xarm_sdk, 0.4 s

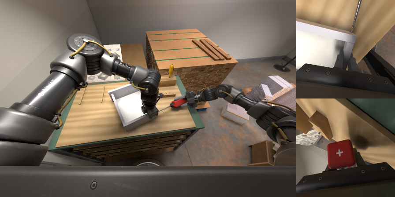R 538 -207 939, 5 88 -47, -64 -33 -69, 42. L 424 -9 957, 1 0 -100, -88 -47 0, 15. Base. Head 0 52. Camera 126 0 1514, 61 0 -79, 0 -100 0
right.set_servo_cartesian([537.9, -207.1, 939.2, -124.1, 33.2, -23.6])
right.set_gripper_position(323)
left.set_servo_cartesian([424.5, -8.6, 956.8, -179.7, -0.1, -61.7])
left.set_gripper_position(113)
base.move(0.0, 0.0, 0.0)
head.move(0.0, 52.1)

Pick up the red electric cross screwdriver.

right.set_servo_cartesian([534.4, -202.7, 940.3, -124.1, 33.2, -23.6])
right.set_gripper_position(246)
left.set_servo_cartesian([427.6, -13.7, 956.7, -179.9, -0.6, -61.7])
left.set_gripper_position(0)
